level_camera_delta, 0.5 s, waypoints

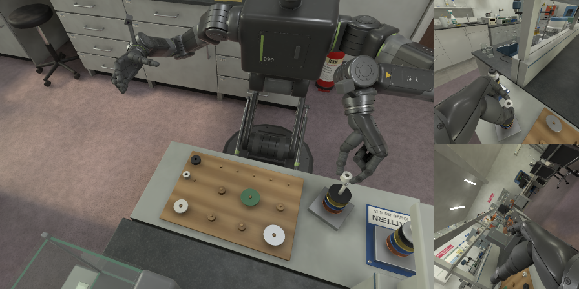R -251 469 643, 64 -15 -75, -76 -3 -65, 96, tips 15 -12 123, 21 106 124, 4 106 125, -13 107 122, -28 104 102. L 267 536 325, -41 81 -41, -69 2 72, 7, tips 16 -32 124, 16 -63 125, 7 -45 62, -10 -43 56, -22 -42 51. Base. Camera 1513, -4 78 62, 100 5 0

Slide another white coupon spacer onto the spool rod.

R500500500500500501500 L512504498500497499493t501489497i501511497m500500500r500500500l501500500 B500500500
